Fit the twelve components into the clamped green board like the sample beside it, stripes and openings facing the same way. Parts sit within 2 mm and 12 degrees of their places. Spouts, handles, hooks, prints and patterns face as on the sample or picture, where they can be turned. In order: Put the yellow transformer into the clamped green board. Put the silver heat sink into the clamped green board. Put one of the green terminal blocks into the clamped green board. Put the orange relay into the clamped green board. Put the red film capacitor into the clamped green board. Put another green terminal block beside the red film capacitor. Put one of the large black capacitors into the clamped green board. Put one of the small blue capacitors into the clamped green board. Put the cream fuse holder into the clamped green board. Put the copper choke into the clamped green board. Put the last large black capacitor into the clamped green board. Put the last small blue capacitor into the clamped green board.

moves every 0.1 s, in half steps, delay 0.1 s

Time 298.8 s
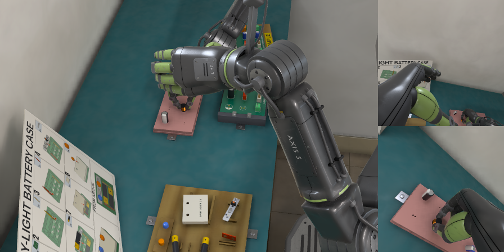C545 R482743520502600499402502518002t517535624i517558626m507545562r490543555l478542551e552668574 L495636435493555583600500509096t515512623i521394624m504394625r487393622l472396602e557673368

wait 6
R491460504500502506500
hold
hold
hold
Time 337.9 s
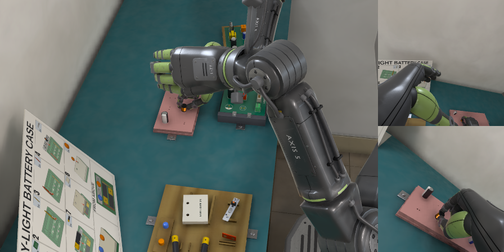C545 R487745519466594506408466518000t514552618i514574627m506545562r490543556l478542550e554675576 L495636435493555583600499509096t515512623i521394624m504394625r487393622l472396602e557673368

hold
R519486488499496504500
R519486488499496504500
hold
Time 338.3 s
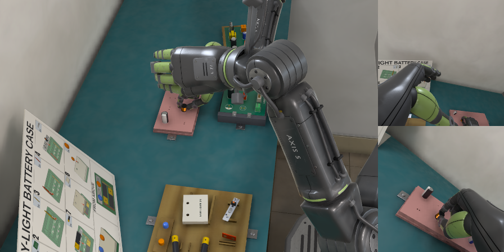C545 R487745519465593506408464518000t514552618i514574627m506545562r490543556l478542550e555676576 L495636435493555583600499509096t515512623i521394624m504394625r487393622l472396602e557673368

Rt505519487
hold
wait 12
R517486488499498504500
hold
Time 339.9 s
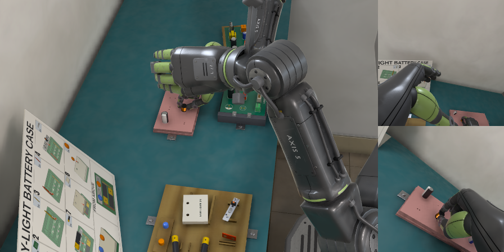C545 R487745519464593506409464518000t514553618i513575627m506545562r490543556l478542550e555676576 L495636435493555583600499509096t515512623i521394624m504394625r487393622l472396602e557673368

hold
hold
hold
hold
hold
hold
hold
hold
hold
hold
hold
hold
hold
hold
hold
hold
hold
R518484486
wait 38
R518484486501496504500
hold
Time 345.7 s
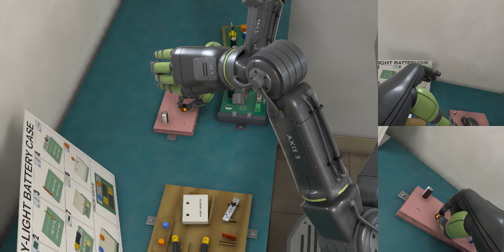C545 R487745519464593506409463519000t514553618i513575627m506545562r490543556l478542550e555676576 L495636435493555583600499509096t515512623i521394624m504394625r487393622l472396602e557673368

hold
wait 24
R518484486499498504500
hold
hold
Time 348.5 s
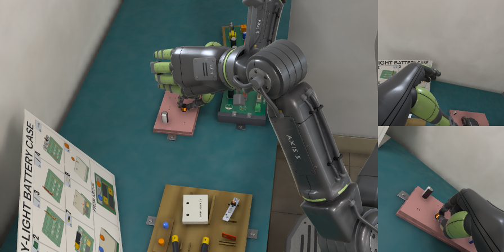C545 R487745519463593507409462518000t514553618i513575627m506545562r490543556l478542550e555677576 L495636435493555583600499509096t515512623i521394624m504394625r487393622l472396602e557673368

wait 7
R518484486498496501500
hold
hold
R518484486500498502500
hold
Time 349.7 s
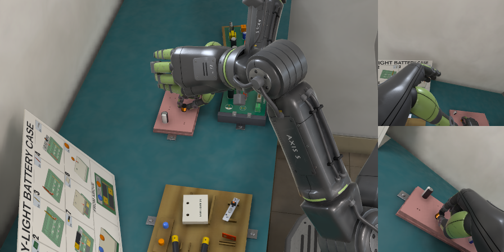C545 R487745519463593506409462518000t514553618i513575627m506545562r490543556l478542550e555677576 L495636435493555583600499509096t515512623i521394624m504394625r487393622l472396602e557673368

hold
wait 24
R518484486499496504500
hold
hold
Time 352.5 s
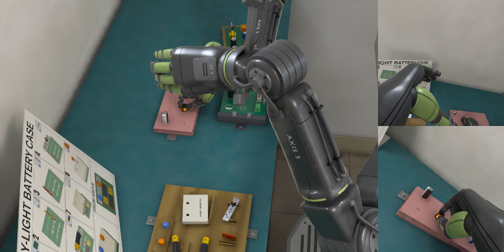C545 R487745519463593507409462518000t514553618i513575627m506545562r490543556l478542550e555677576 L495636435493555583600499509096t515512623i521394624m504394625r487393622l472396602e557673368

hold
R518484486500498502500
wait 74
R520484484
hold
Rt505518488
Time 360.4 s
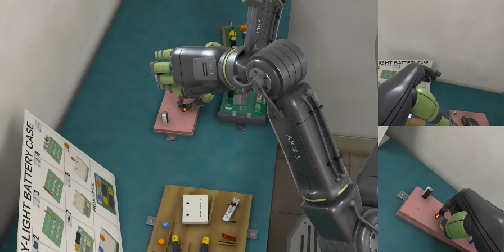C545 R488745519463592507409462518000t515554617i513575627m506545562r490543556l478542550e555677576 L495636435493555583600499509096t515512623i521394624m504394625r487393622l472396602e557673368

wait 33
R520484484498496500500
hold
hold
hold
